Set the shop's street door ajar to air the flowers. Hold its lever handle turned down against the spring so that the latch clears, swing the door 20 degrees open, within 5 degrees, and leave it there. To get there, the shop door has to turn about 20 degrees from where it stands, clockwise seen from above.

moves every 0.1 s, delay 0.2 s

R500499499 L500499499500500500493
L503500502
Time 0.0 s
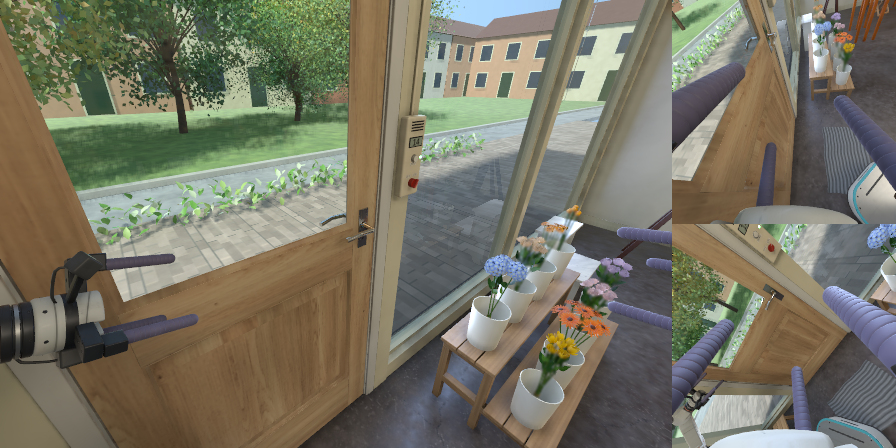C526 R613564344462530588593511536116e650599207 L435580343561535571576503435116e353609226

L507501507499498500486
L515504517498496501500
L525506527498495501493
L530507531498494501500
L531506530497494501500e495466548
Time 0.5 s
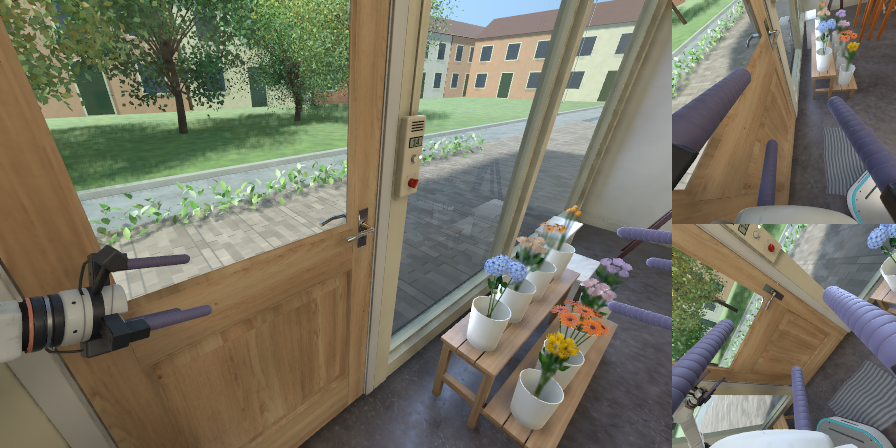C526 R613564344462530588593511536116e650599207 L440581349558537573578502437097e351604231

L530505528497493501492e500463550
L527504527498493501500
L527504525498494500500
L526504525498494500493
L527504525498494501500
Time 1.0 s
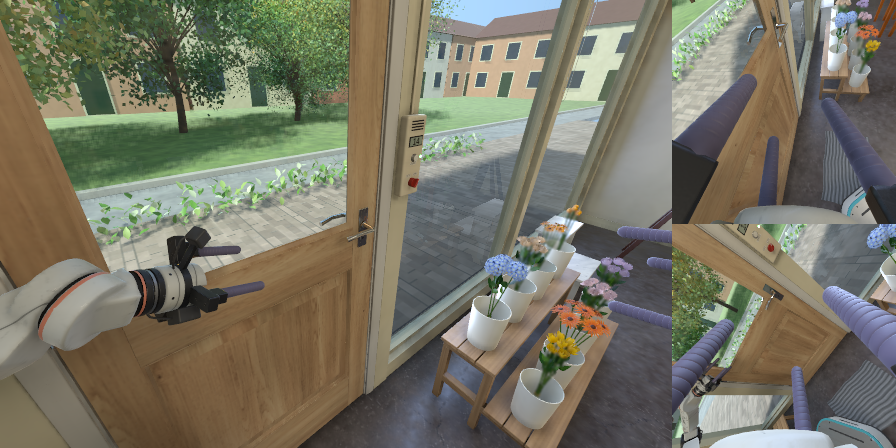C526 R613564344462530588593511536116e650599207 L457584366549542577585500447087e349582256

L529505526498494501493
L530505528498493501500e528469549
L531505530497493501500e532481552
L532506531497493501493e535490552
L532506532498493501500e539492549
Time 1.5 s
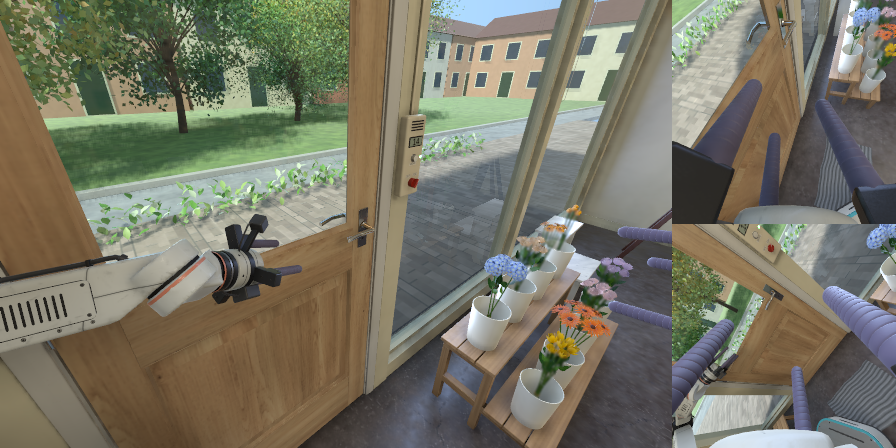C526 R613564344462530588593511536116e650599206 L473588381539547579590499457073e360561281

L532506533498493501494e542488544
L533506535497492501500e546486541
L533507538497492501500
L532509540497493501500
L530509540497493501500
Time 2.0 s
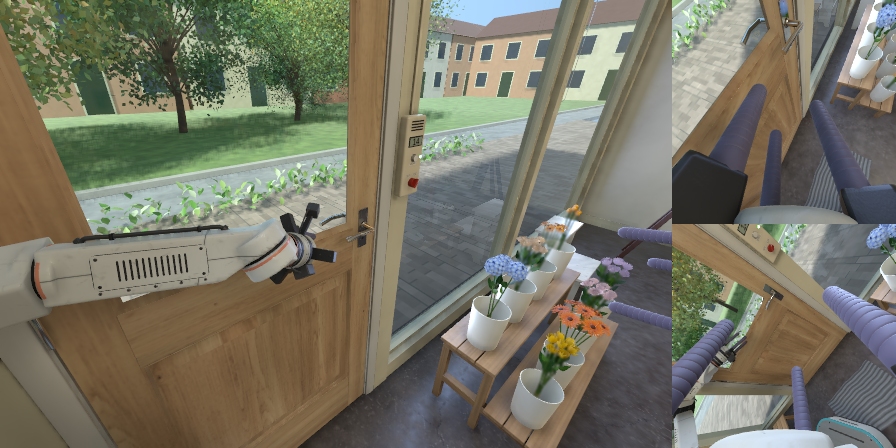C526 R613564343462530588593511536116e649599206 L492592400527553581595498470060e382555306

L529509541497493500500
L528509542498493500500
L525509541498493501500
L522509539498494501500
L517508534499495500500
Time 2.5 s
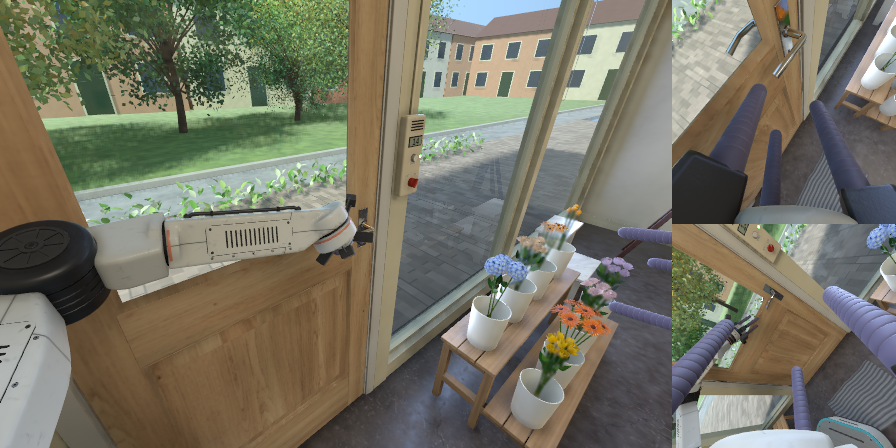C526 R613564343462530588593511536116e649599206 L509598424515558580598499482060e411553322

L513506528499496500500
L508503519
L503501510500499500500
L499499504
hold
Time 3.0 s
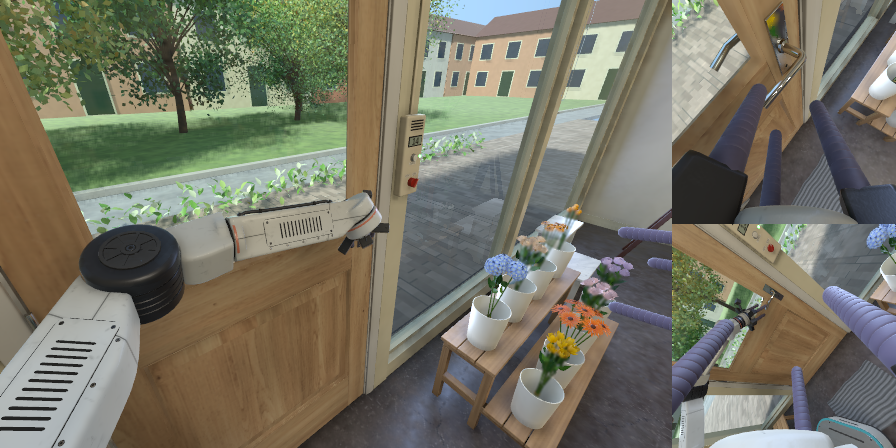C526 R613564343462530588593511536116e649599206 L517603439508561578599499490060e433558329

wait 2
L499499499
hold
L498498499
hold
L498498498
hold
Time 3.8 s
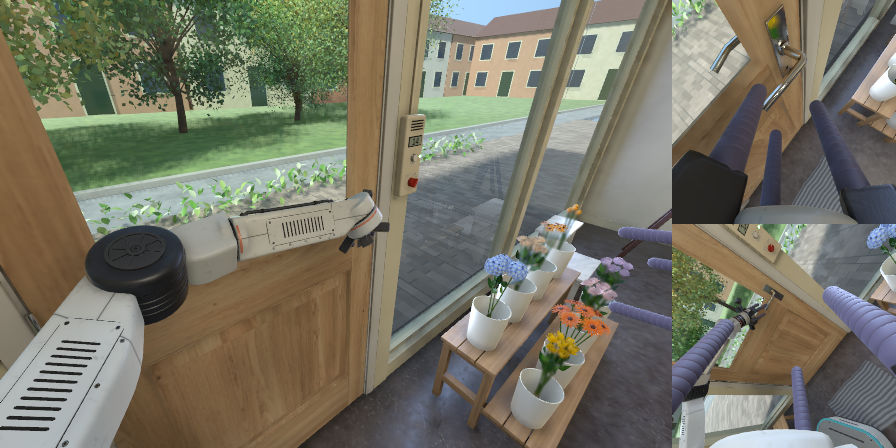C526 R613564343462530588593511536116e649599206 L517603440508561579599499490060e434558329

hold
L499500501
L500506508
L501513515
L503519523
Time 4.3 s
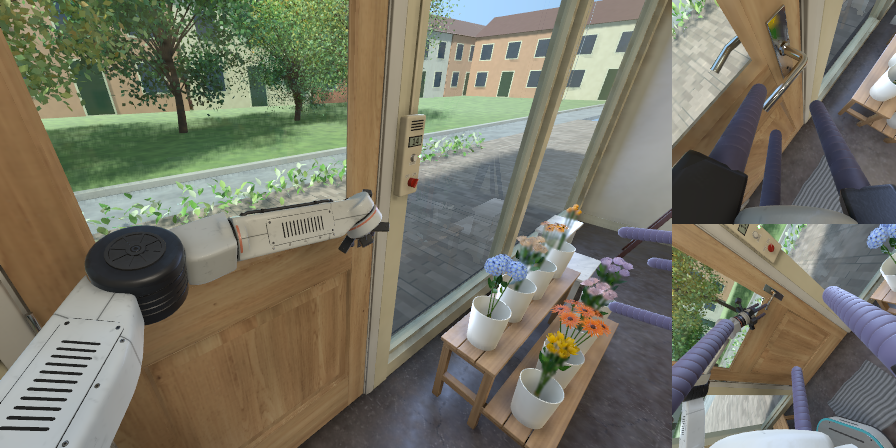C526 R613564343462530588593511536116e649599206 L517603441508561579599499490060e434558329

L503521528
L503520527
L502516522
L500510513
L499505507501500500460
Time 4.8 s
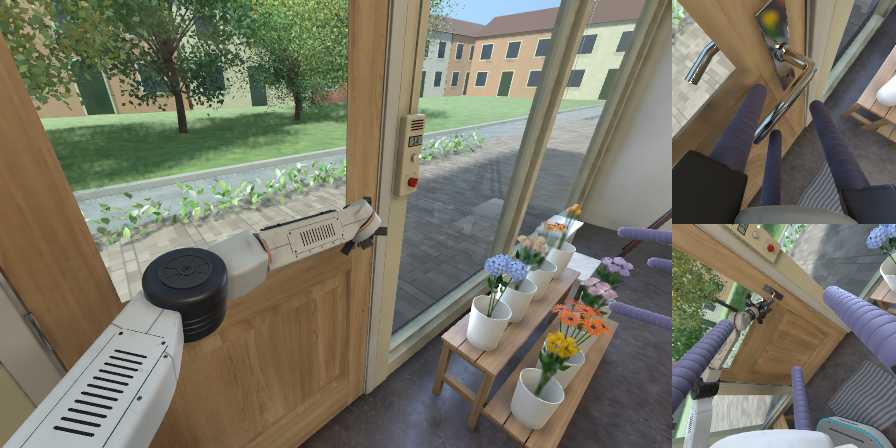C526 R613564343462530588593511536116e649599206 L519615455508562578600499490060e448570331

L499501503501500500460
L500500500501500499460
L499499499501500499460
L498499499500500500465
hold
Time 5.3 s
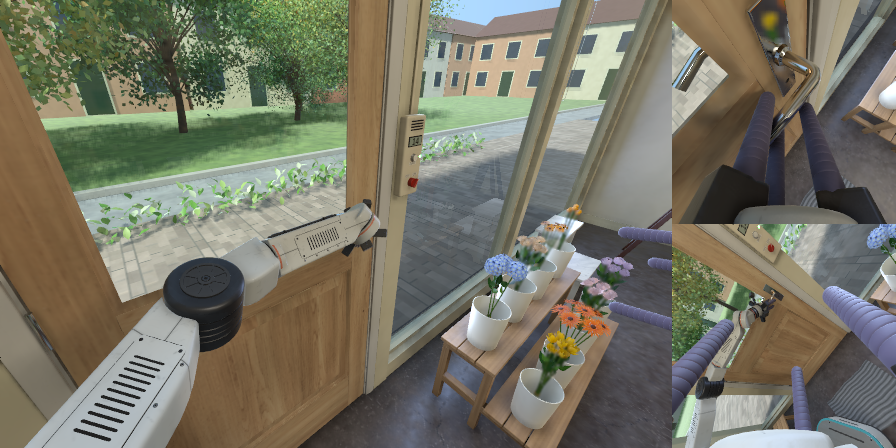C526 R613564343462530588593511536116e649599206 L519617458508561579600499490027e451573331

hold
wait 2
L499502499503500497500
L500505500506500493500
L501507501508501490500
L502507501509501488500
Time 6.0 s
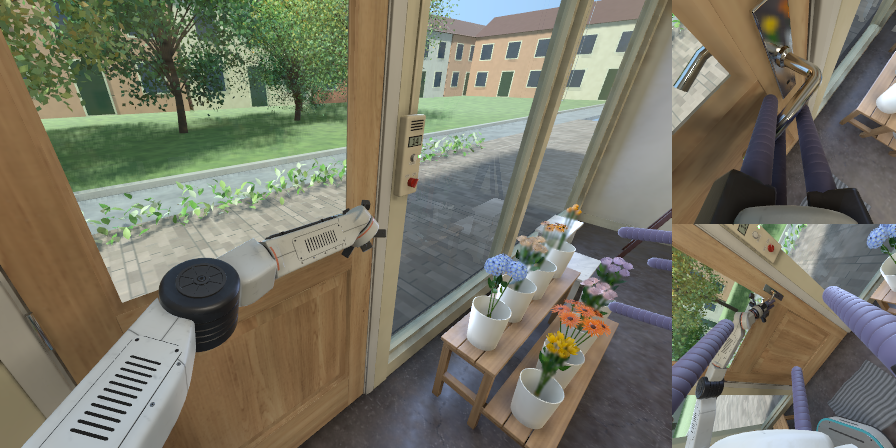C526 R613564343462530588593511536116e649599206 L519617458511557581599495491027e449573331

L503508502510501487500
L503508502510501487500
L504507502509501488500
L504507502509501488500
L504507502509501488500
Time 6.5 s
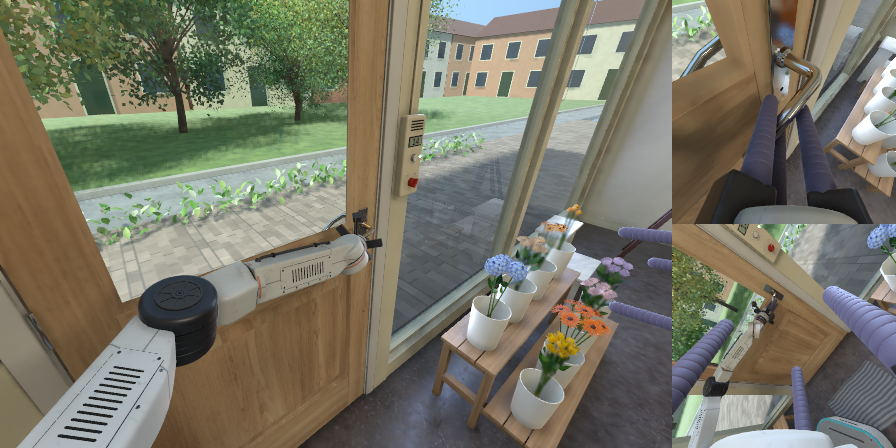C526 R613564343462530588593511536116e649599206 L521621460523533592595470487026e438584332

L505506502508501489500e506524498
L506505498506502491500e505517498
L509504492504503494500
L514503481501504497500
L519503471499505500500
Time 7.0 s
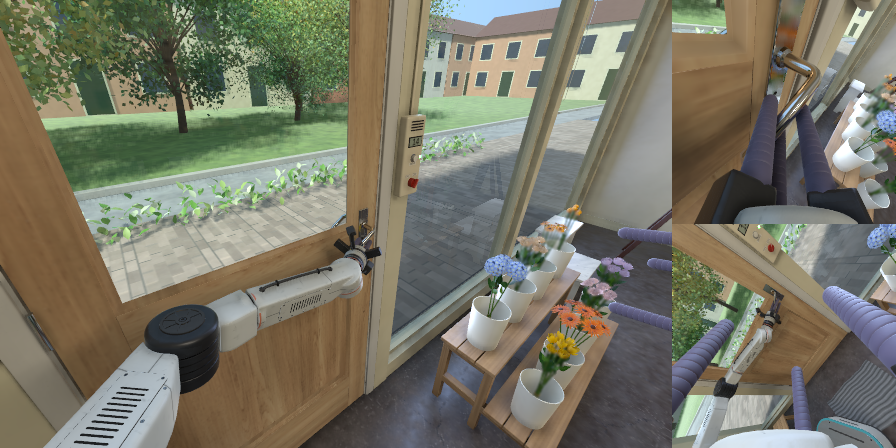C526 R613565343462530588593511536116e649599206 L525623460529512595586454479026e437597331

R498498498 L523503462499507500500
L525503456499507500500
L525503454499508501500
L524503454499508501500
L522503454499508501500
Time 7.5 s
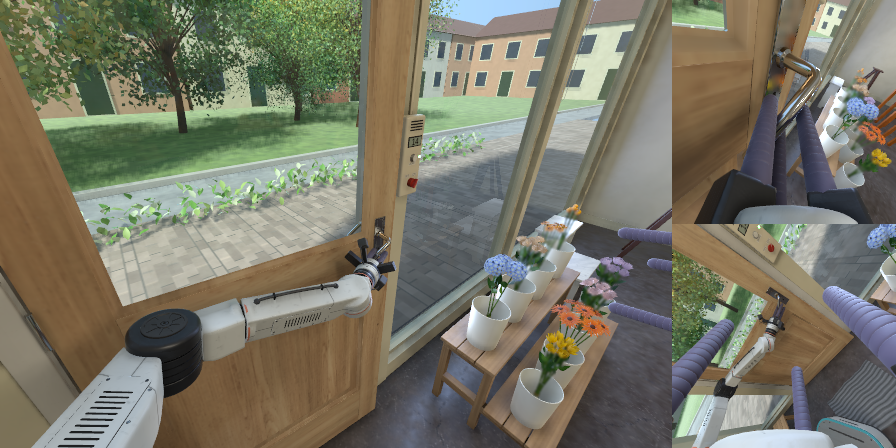C526 R612564343462530588592511536116e649599206 L538623439541511590583454468026e428597331

L521503452499508501500
R499499499 L519503451499508500500
L518503451499507500500
L514503457499506501500
L511503464498505501500
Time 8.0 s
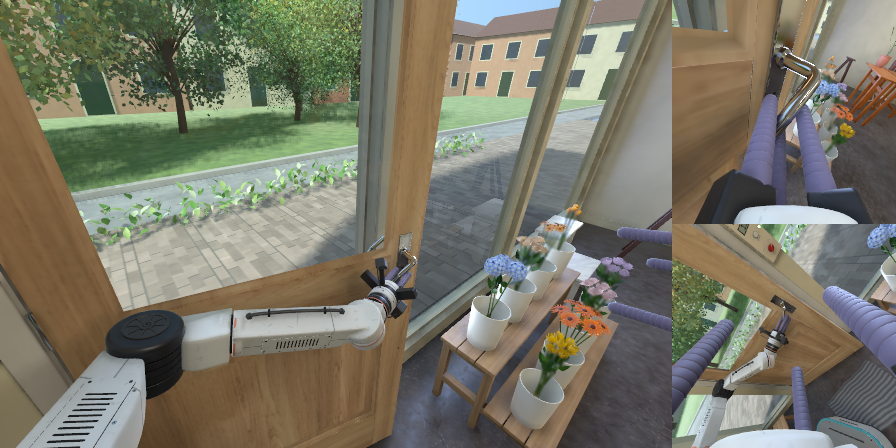C526 R613565343462530588592511536116e649599206 L548623414553511584578454457026e423597330

L505502476498504503500
L501502485497502506500
L497500493495501511500
L494499497494500515500
L493498498494500516500
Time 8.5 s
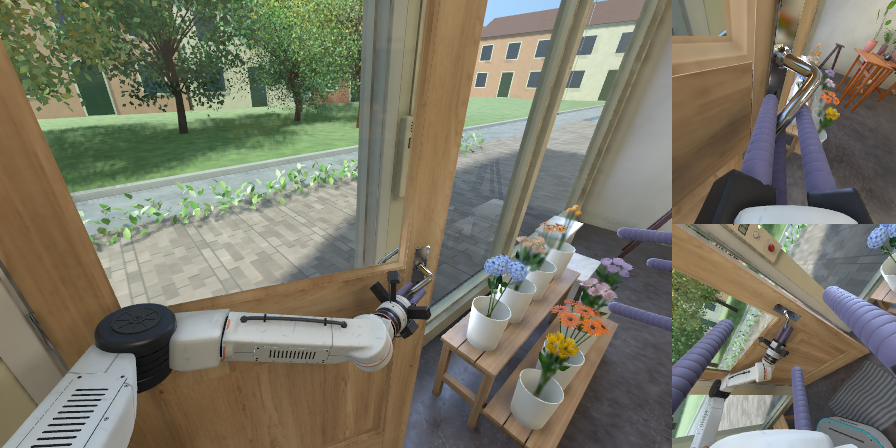C526 R613564343462530588593511536116e649599206 L553623399559517579577458452026e421594330

L493497498495500516500
L494496498495500516500
L494495498495500516500
L494495498496500516500
L494494498496500516500
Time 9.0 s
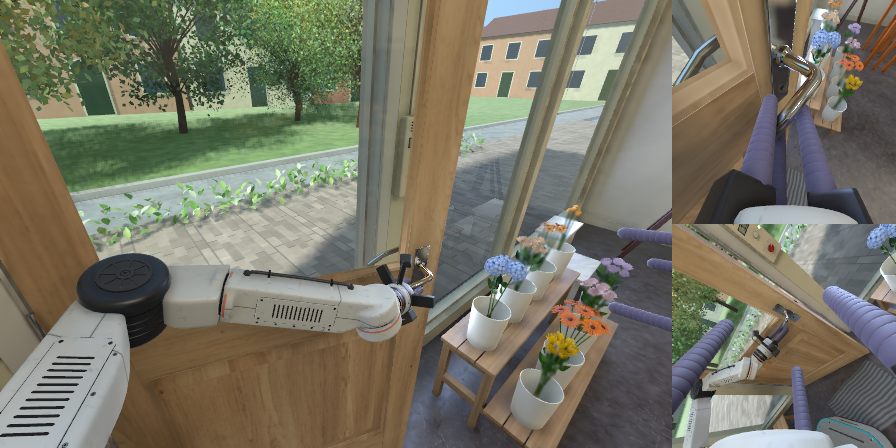C526 R613565343462530588593511536116e649599206 L549620398548546575588481456026e426566330

L495494498496500515500
L496495498497501512500
L497497499499501506500
hold
hold
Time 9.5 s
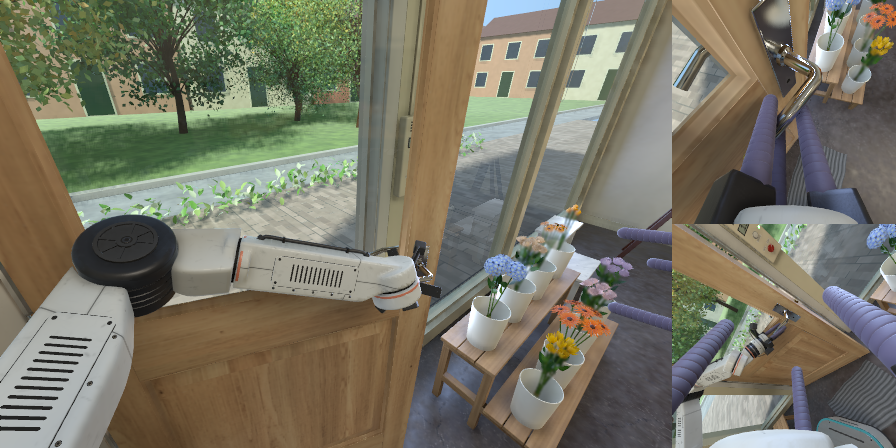C526 R613565343462530588593511536116e649599206 L547617397535561571590498457026e433553328

hold
L498499499501501501534
hold
L498498498
L497496497
L496492493
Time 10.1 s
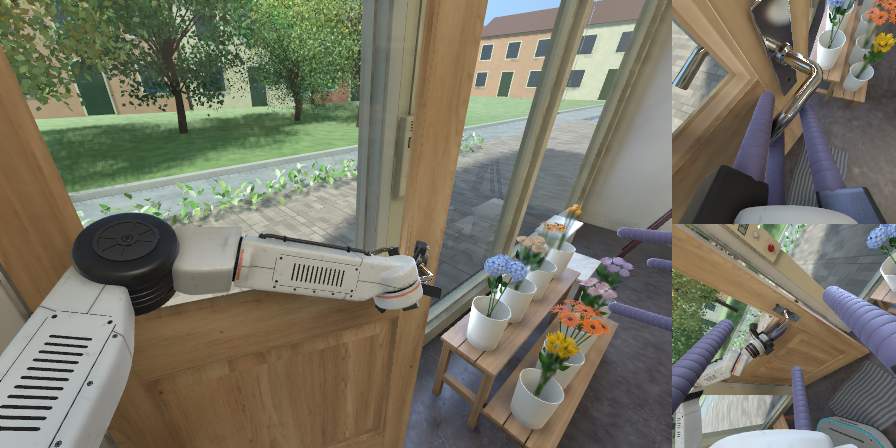C526 R613565343462530588593511536116e649599206 L547617397534561571590499457048e433552327

L494488487
L490481479
L486476472500500500540
L486474467500500500540
L489476463500500500540
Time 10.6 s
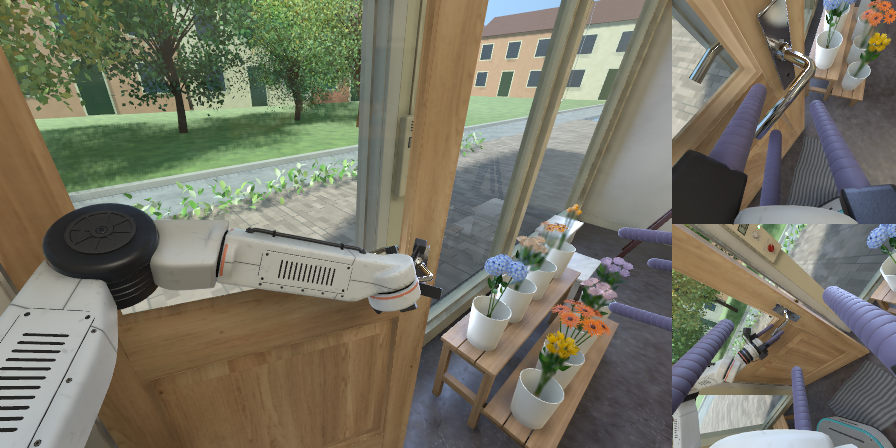C526 R613565343462530588593511536116e649599206 L544611390535561571590499456061e429548325

L493480462500500500540
L497484463499500500531
L500489468
L501493474
L501495482
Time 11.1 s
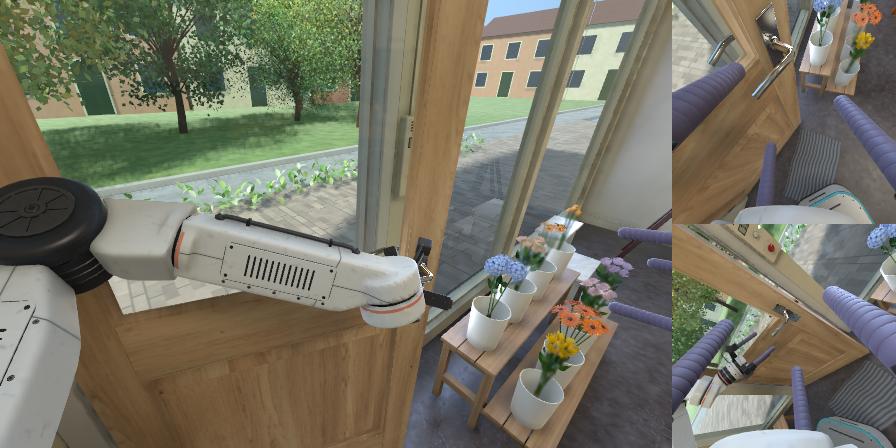C526 R613564343462530588593511536116e649599206 L540600370536561571590499456116e422538320

L501497489
L500498495
L499499498
hold
hold
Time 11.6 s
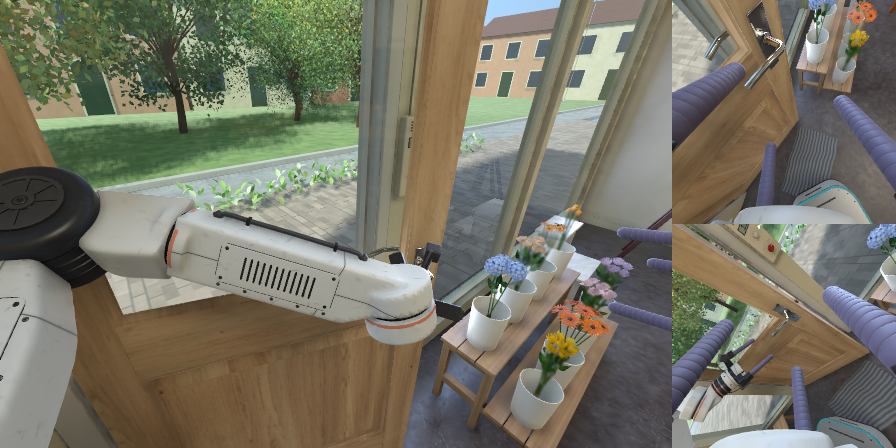C526 R613565343462530588593511536116e649599206 L541599364535561571590499456116e423535318

hold
hold
hold
hold
hold
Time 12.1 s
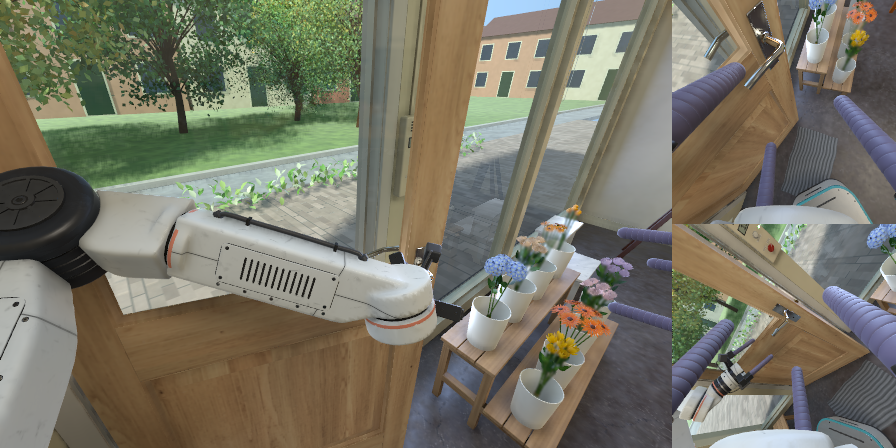C526 R613565343462530588593511536116e649599206 L541599364535561571590499456116e423535318

hold
hold
hold
hold
hold
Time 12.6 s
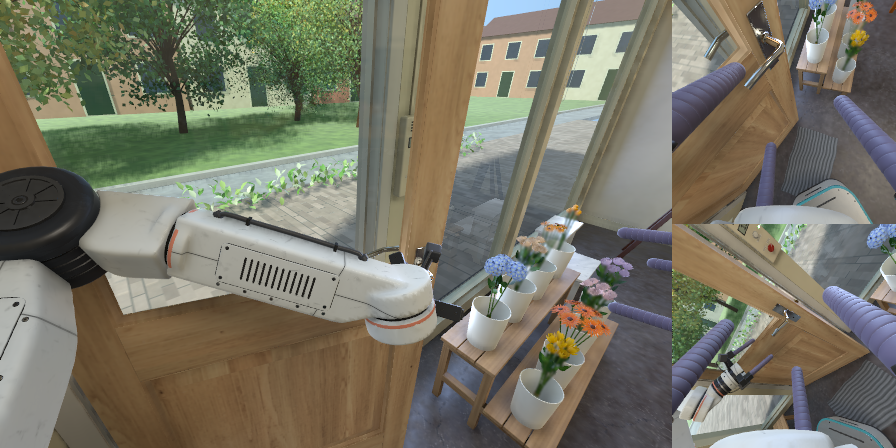C526 R613565343462530588593511536116e649599206 L541599364535561571590499456116e423535318

done
